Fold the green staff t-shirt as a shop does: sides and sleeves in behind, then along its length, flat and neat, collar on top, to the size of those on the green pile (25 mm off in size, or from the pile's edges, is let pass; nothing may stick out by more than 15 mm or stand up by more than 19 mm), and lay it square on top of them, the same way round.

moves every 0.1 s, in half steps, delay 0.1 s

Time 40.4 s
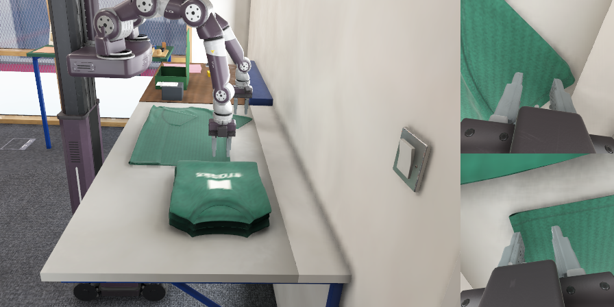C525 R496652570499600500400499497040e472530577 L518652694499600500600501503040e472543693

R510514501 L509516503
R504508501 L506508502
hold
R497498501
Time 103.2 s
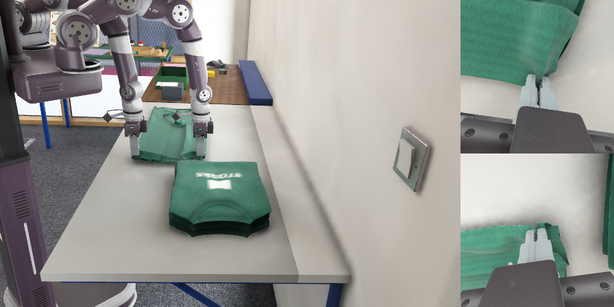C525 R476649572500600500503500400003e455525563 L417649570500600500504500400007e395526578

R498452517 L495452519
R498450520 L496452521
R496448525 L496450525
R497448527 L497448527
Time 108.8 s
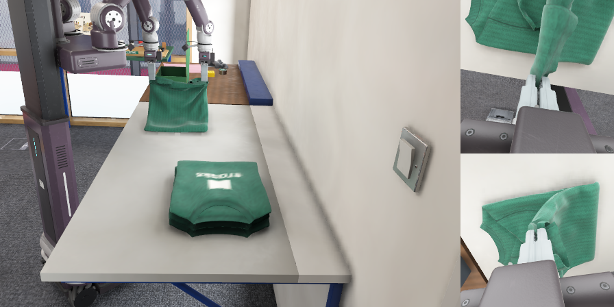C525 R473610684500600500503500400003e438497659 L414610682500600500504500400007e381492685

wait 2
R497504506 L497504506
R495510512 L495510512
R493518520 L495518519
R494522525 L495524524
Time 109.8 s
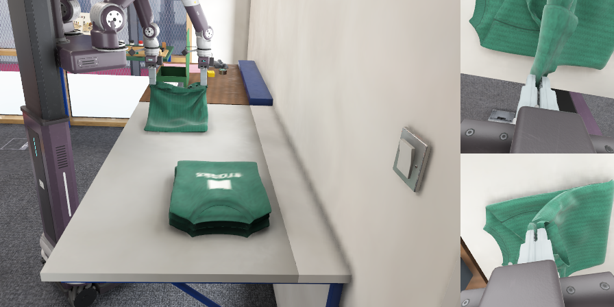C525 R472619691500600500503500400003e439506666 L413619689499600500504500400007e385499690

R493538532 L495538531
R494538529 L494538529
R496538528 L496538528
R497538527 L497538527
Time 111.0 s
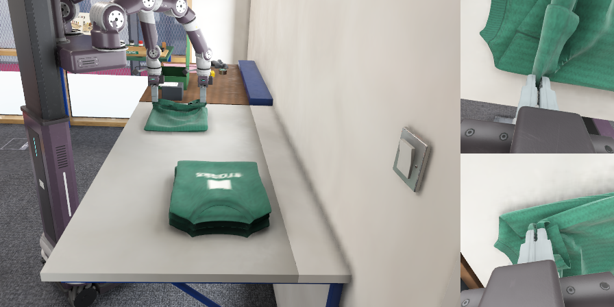C525 R471644708500600500503500400003e440533677 L412645706499600500504500400007e393521703

R497524511 L497524511
R498520508 L499520510
R497516506 L497518506
R499512505 L499512505
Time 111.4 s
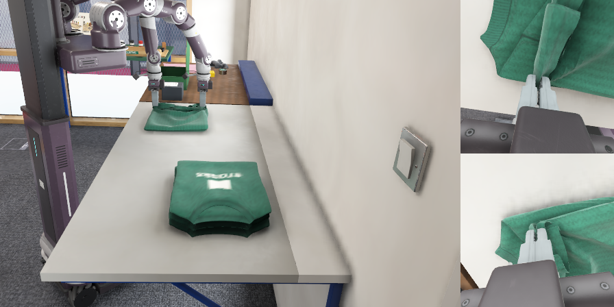C525 R471650710500600500503500400003e440538678 L412650708500600500504500400007e394525705

R498506504 L497506502
L498500501
hold
hold
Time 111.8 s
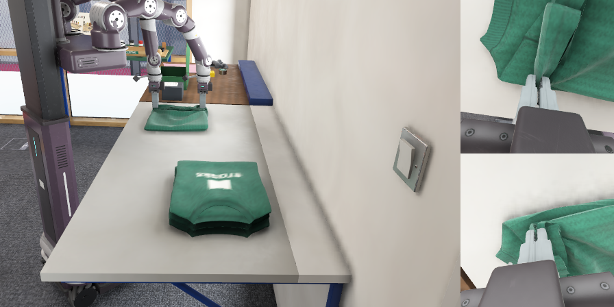C525 R471651711500600500503500400003e440539679 L412651709500600500504500400007e394526705

hold
R500498500500500500522 L497498499500500500518
hold
hold
hold
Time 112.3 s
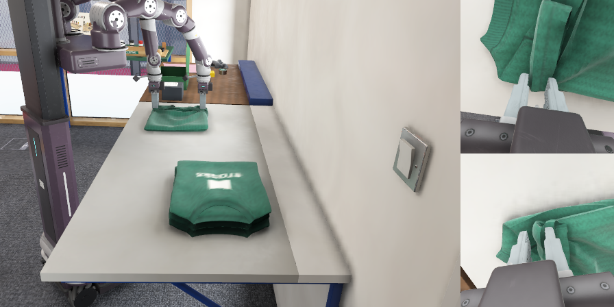C525 R471651711500600500503500400025e440539678 L412651709500600500504500400025e394526705

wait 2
R497496499
R497490499 L498490501
R497480499 L498480501
R497470499 L497472499
R497466499 L497468499
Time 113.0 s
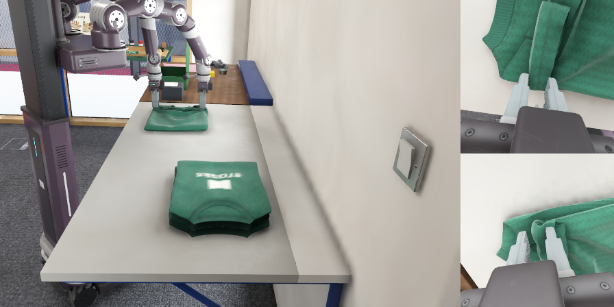C525 R471649711500600500503500400025e440536678 L412649709500600500504500400025e394523705

R497472499 L499472498
R498480497 L499480498
R497490490 L499490491
R493496481 L502496483
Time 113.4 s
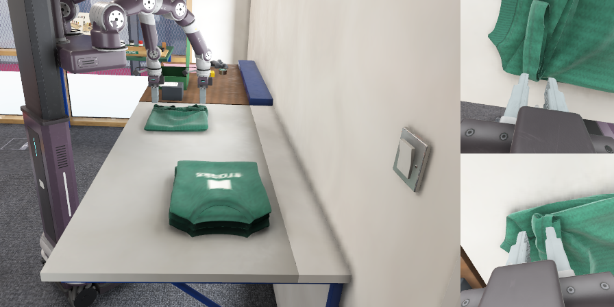C525 R471644710500600500503500400025e440532678 L412644709500600500504500400025e393519704

R491498468 L505500469
R490498455 L508500458
R487500443 L509500448
R485502439 L511500443
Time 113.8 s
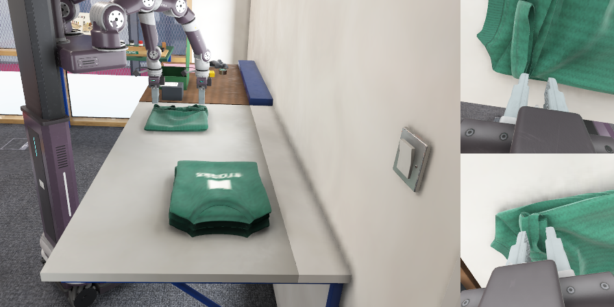C525 R469644701500600500503500400025e441528674 L414644700499600500504500400025e394520698

R487502445 L510502450
R490500459 L506502462
R492500479 L502500480
R496498493
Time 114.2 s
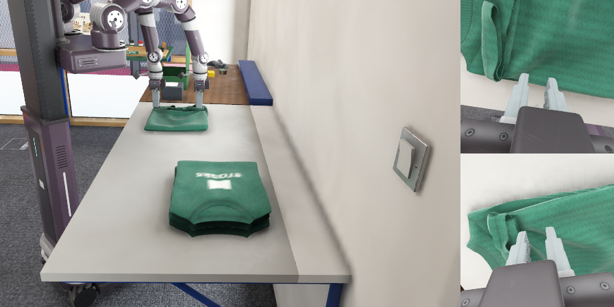C525 R467644693500600501503501400025e442525671 L416645692499600500504501400025e395521691

hold
hold
R497506499 L497506499
R497514499 L497514499
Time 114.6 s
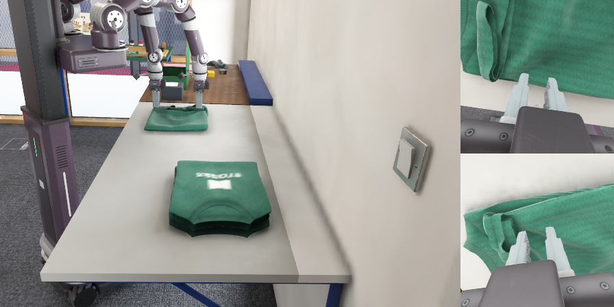C525 R467644693500600500503500400025e442525671 L416645692500600500504500400025e395521692

R498522501 L497522502
R499526503 L498526504
R497528502 L498528504
R497526502 L498526504
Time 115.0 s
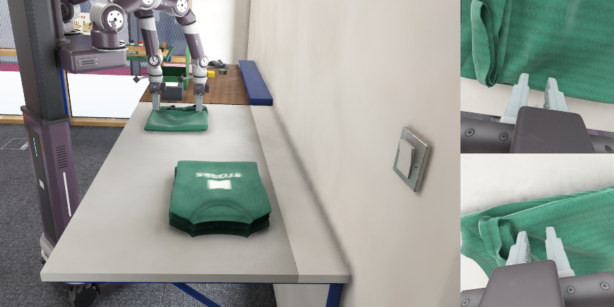C525 R467650693500600500503500400025e443531672 L416650693499600500504500400025e396526692

R498520501 L497520502
R497514502 L498514504
R498506513 L497506511
R496502521 L498502520
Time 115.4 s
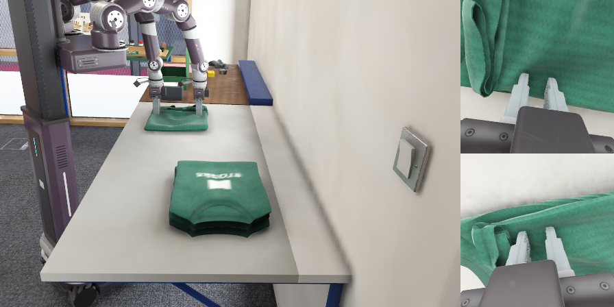C525 R467654693500600500503500400025e443534673 L416654693499600500504500400025e396530693

R497498527 L496498525
R497496527 L496498525
R497498527 L496498525
R497498527 L498498524
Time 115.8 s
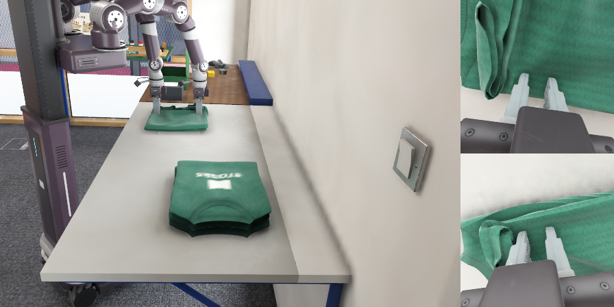C525 R467654699500600500503500400025e441536675 L416654698500600500504500400025e396530697

R496498525 L498498524
R496498525 L498498524
R497496527 L496498525
R497496527 L496498525
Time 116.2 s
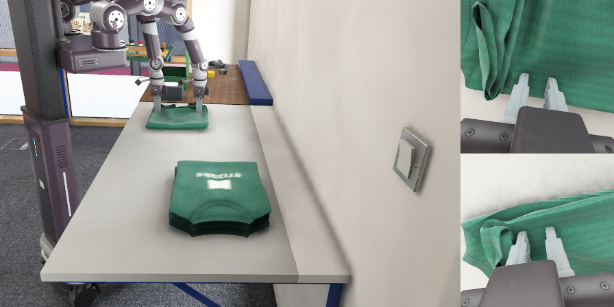C525 R467654704500600500503500400025e440538677 L416654704500600500504500400025e396530701

R496498525 L496500525
R497498527 L498500524
R496498525 L498498524
R497498527 L498498524
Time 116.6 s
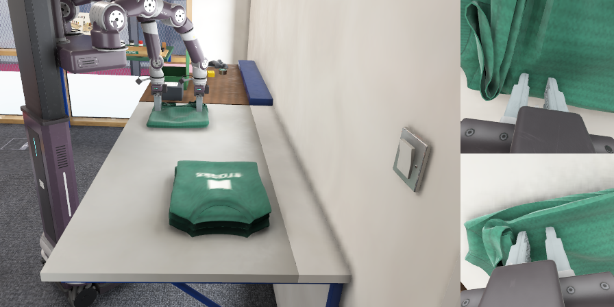C525 R466654710500600500503500400025e438540680 L415654709500600500504500400025e395530705

R497498527 L496498525
R496498525 L496498525
R498498524 L495498524
R498498524 L497498523
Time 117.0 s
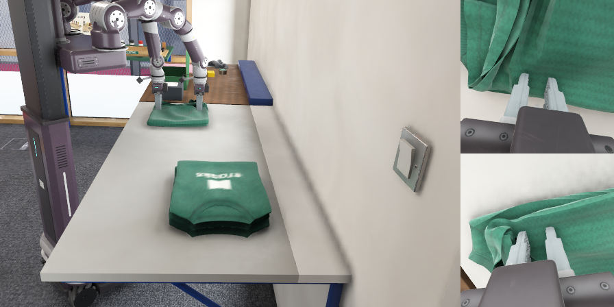C525 R466654715500600500503500400025e437543681 L415654714500600500504500400025e394530709

R496498525 L498498524
R496496525 L497498523
R497490515 L497490515
R500480507 L498482508
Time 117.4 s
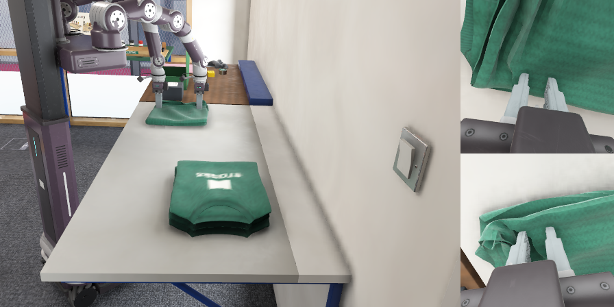C525 R466654721500600500503500400025e435546683 L415654719500600500504500400025e394530712

R498472504 L499472503
R498466504 L498466504
R498462504 L498462504
R497464502 L498466504
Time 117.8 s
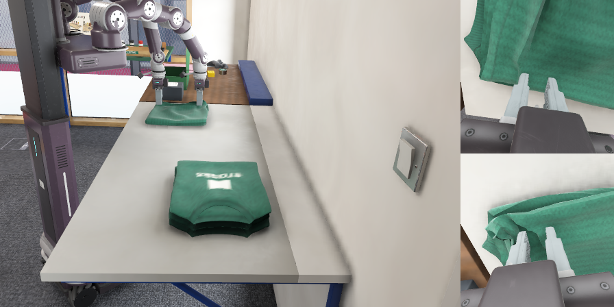C525 R466648722500600500503500400025e435540683 L415648720500600500504500400025e392524713

R499470503 L499472503
R498480501 L498480501
R497488499 L498488501
hold
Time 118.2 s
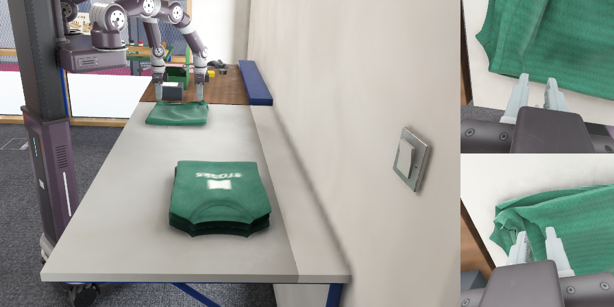C525 R466643723500600500503500400025e435536683 L415643721500600500504500400025e391520713

hold
hold
R497500499503500501475
R493504500504500500500
R490506499507500500500
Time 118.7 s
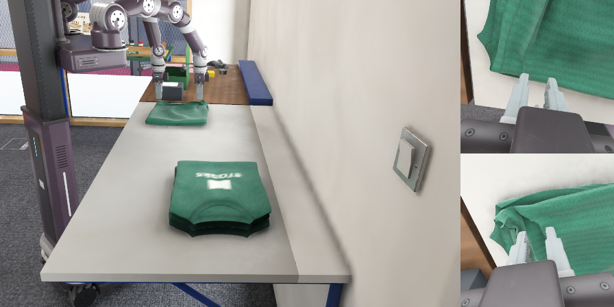C525 R466643723500600501503501400011e435536683 L415643721500600500504500400025e391520713

R486508499509500499500
R487510501512500500500
R487512501512500500500
R490512503512500500500
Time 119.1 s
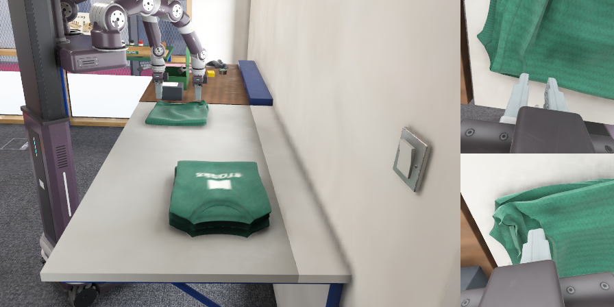C525 R463646723500600508503508400000e435535682 L415643721500600500504500400025e391520713

R491514505512500500500
R494514510514500501500
R495514512514500501500
R496510514509500499500
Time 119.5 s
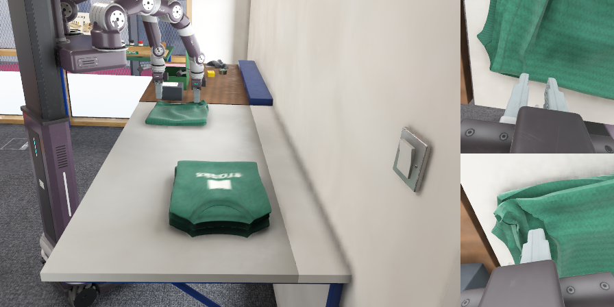C525 R462649724499599517503517401000e435537681 L415643721500600500504500400025e391520713

R496508514504500500500
R497504515
R498502517
R497500518
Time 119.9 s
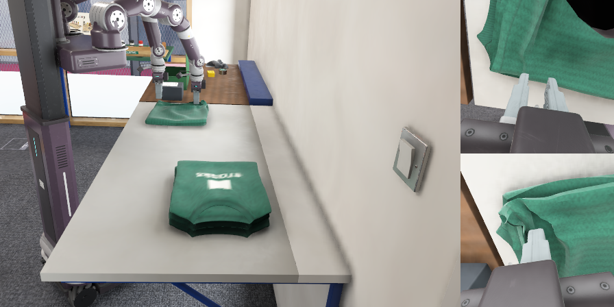C525 R462651728499598520503520402000e435540682 L415643721500600500504500400025e391520713

R497500518
R498502517
R497502515
R497504511
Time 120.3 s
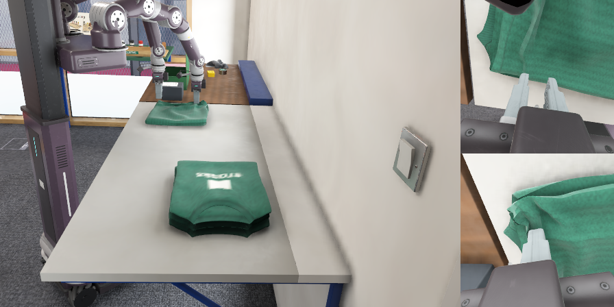C525 R462652732499598520503520402000e434543684 L415643721500600500504500400025e391520713

R500504512
R498506508
R497504506
R498502504
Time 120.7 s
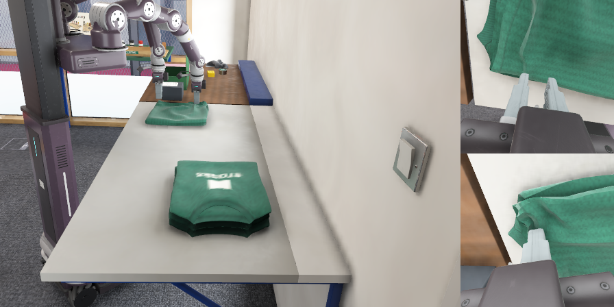C525 R462653734499598520503520402000e433546684 L415643721500600500504500400025e391520713

R498502501
hold
hold
hold
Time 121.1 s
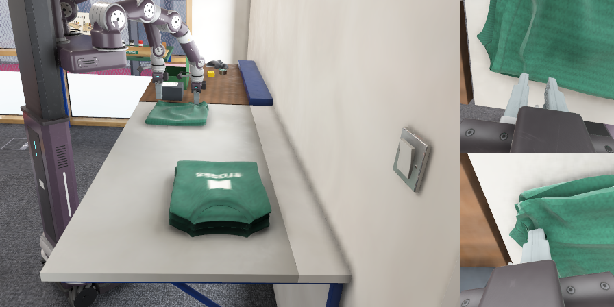C525 R462654734499598520503520402000e433546684 L415643721500600500504500400025e391520713

R499500503
R499500505
R498502508
R497502506
R497502506
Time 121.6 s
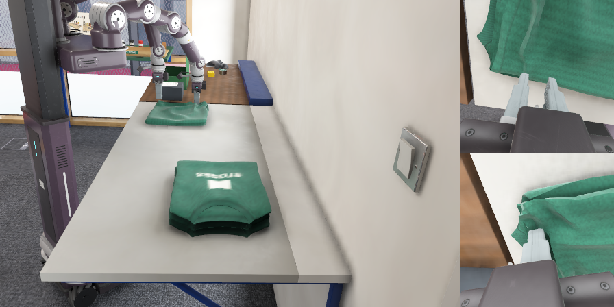C525 R462655736499598520503520402000e433548685 L415643721500600500504500400025e391520713

R499502505
R497504502
R498502501
hold
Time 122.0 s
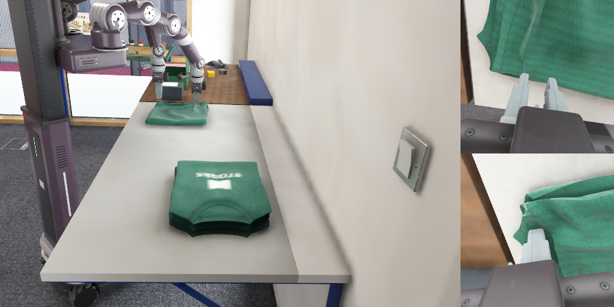C525 R462655737499598520503520402000e432550685 L415643721500600500504500400025e391520713

hold
hold
R499488498500500500540
R498476497499500498540
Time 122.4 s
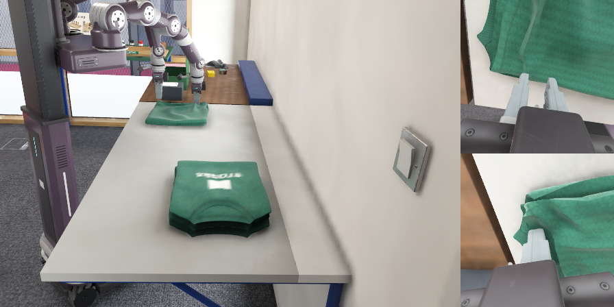C525 R462655737499598520503520402008e433550685 L415643721500600500504500400025e391520713

R500462496497500499536
R500458496496500500500
R503456494493500500500
R503460489491500501500
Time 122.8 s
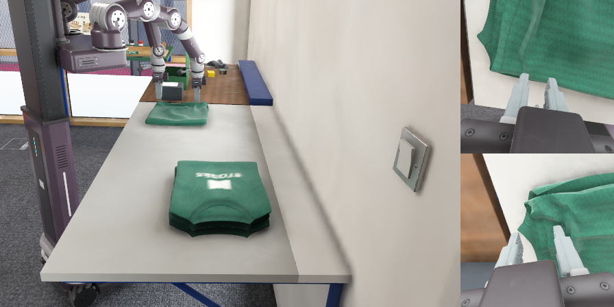C525 R462647736500599517503517402044e433542685 L415643721500600500504500400025e391520713

R505464481488500500500
R507466473488500500500
R507470464486500499500
R509472460484500500500
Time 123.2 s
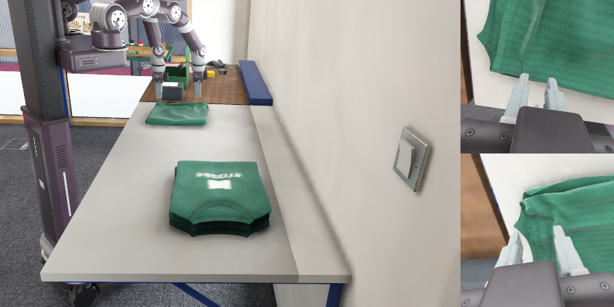C525 R464640731500600509503509400044e433535685 L415643721500600500504500400025e391520713

R508478463484500500500
R506484471487500501500
R503492482493500500500
R500496493
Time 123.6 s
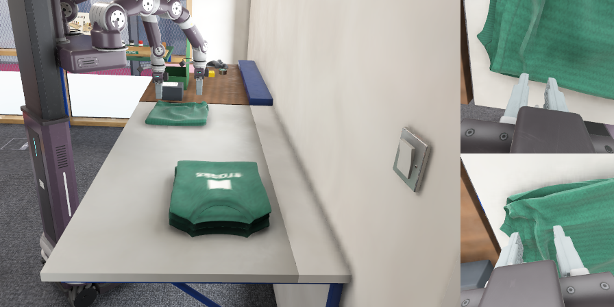C525 R466637726500600501503501400044e434532684 L415643721500600500504500400025e391520713

hold
hold
B500500498
B500501494
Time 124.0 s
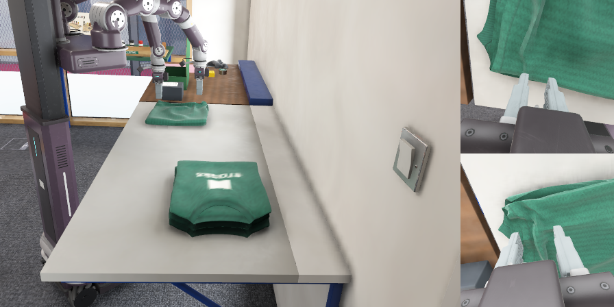C525 R466637725500600500503500400044e434532684 L415643721500600500504500400025e391520713

B500502487
B499504479
B499505471
B499506463
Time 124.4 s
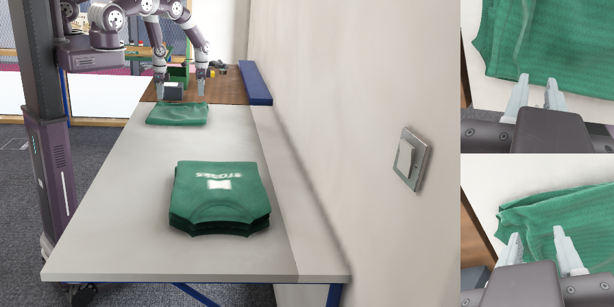C525 R469637719500600500497500400044e435532680 L418643717500600500498500400025e394520711

B499506457
B499507451
B499509444
B498510438
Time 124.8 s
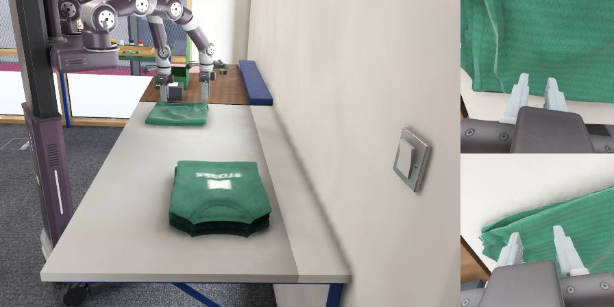C525 R476637702500600500483500401044e437532668 L425643708500600500484500401025e400520705

B498510433
B498511429
B498512425
B498513421
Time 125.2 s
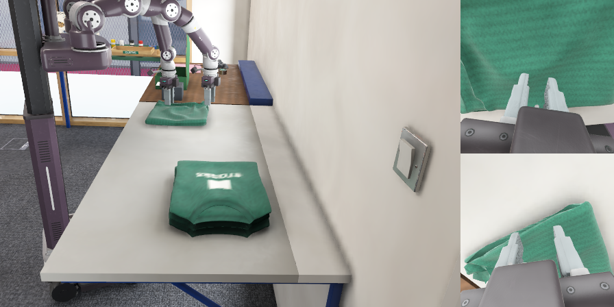C525 R481637677500600500463500407044e435532652 L432643693500600500464500407025e408520695

B499513418
B499513415
B498513414
B498514413
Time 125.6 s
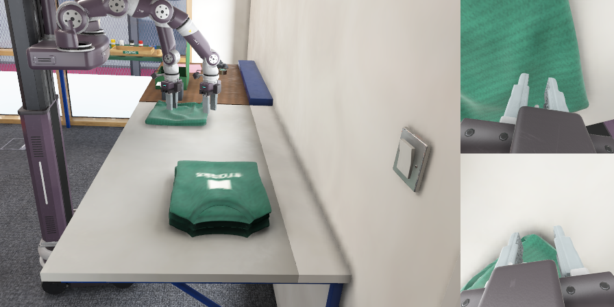C525 R480637647500600500442500419044e430532633 L437643674500600500442500418025e414520682

B498514413
B498513413
B498513414
B499513416
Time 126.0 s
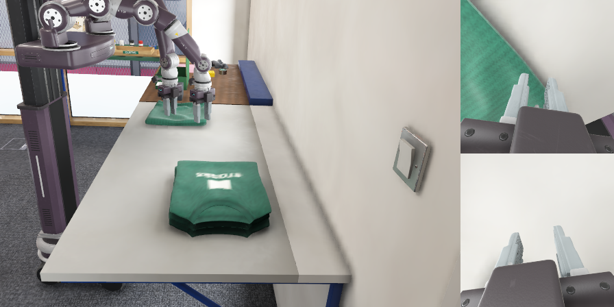C525 R472637616500600500423500436044e420532615 L437643653500600500424500435025e416520667

B499513418
B498513421
B498512425
L496498502 B498511429
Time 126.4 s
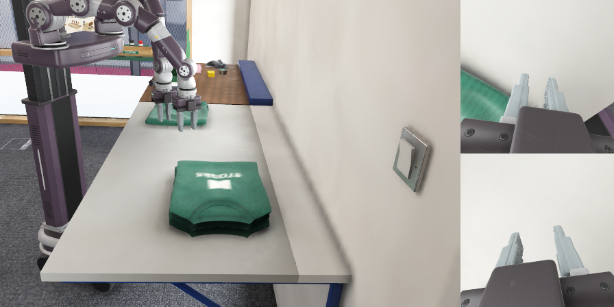C525 R458637591500600500410500456044e407532602 L432643635500600500411500455025e415520653

B498510434
B499509439
B499509445
B499508451
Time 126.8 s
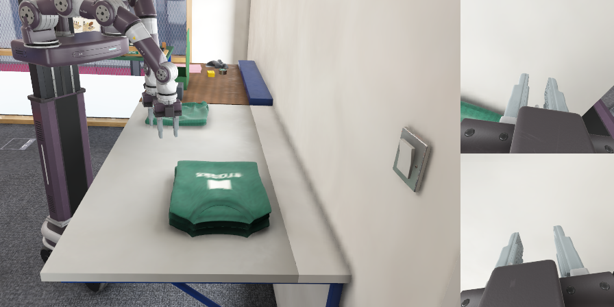C525 R443637574500600500404501472044e395532594 L425643622500600500404500472025e412520643

B499507458
B499505464
B499504471
B499503479
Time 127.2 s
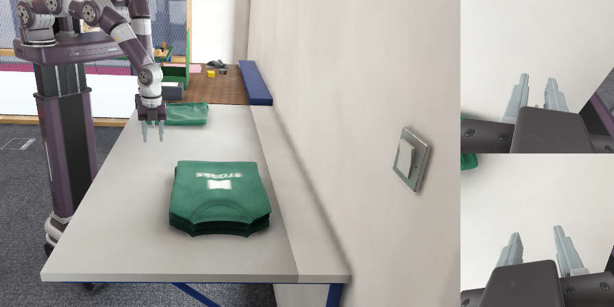C525 R432637565500600500401500483044e387532591 L420643615500600500402500482025e409520637

B499502487
B500501494
hold
hold
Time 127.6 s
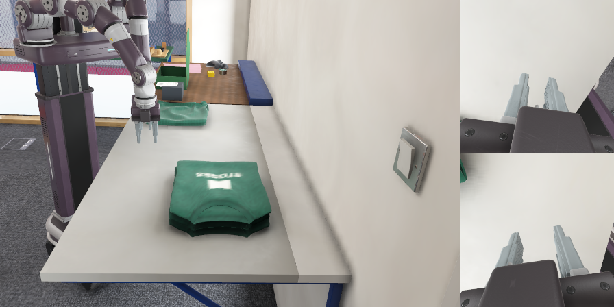C525 R430637563500600500401500486044e385532590 L419643613500600500401500485025e409520636

hold
hold
R496498511500496500491 L507496506500496500511
R495498518502492499500 L516494512502492499500
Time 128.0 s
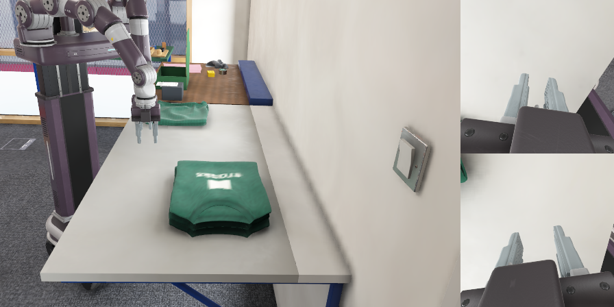C525 R429637564500600500401500484035e385532590 L420643614500600501401500483036e409520636

R492498527503488497500 L527494517503488497500
R491498534503486497500 L533492521503486497500
R489498544503482497500 L542492525505482496500
R489498549505478496500 L548492529505478496500
